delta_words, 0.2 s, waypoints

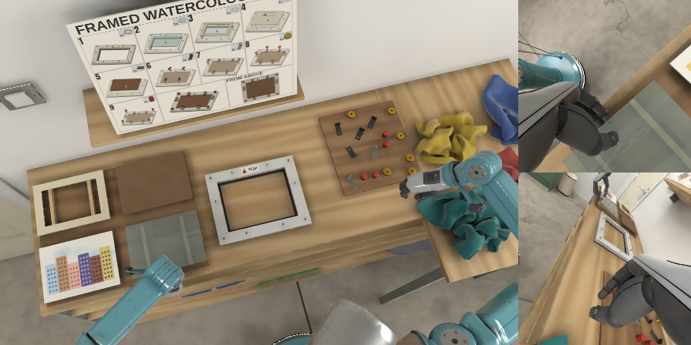R 406 1239 406, 0 100 0, -99 0 11, 7, tips 15 31 125, 15 62 125, 6 44 74. L -242 1294 229, -18 71 68, -18 -71 68, 12, tips 16 -35 123, 21 -60 124, 4 -63 124. Base. Camera 2159, 0 93 36, 100 0 0

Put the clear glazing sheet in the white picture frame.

R up 1 cw 1t500500500i499500500m500500500 L up 21 near 2 tipaway 4 tipleft 1 close 12t502475490i499518492m500510497 B500499500
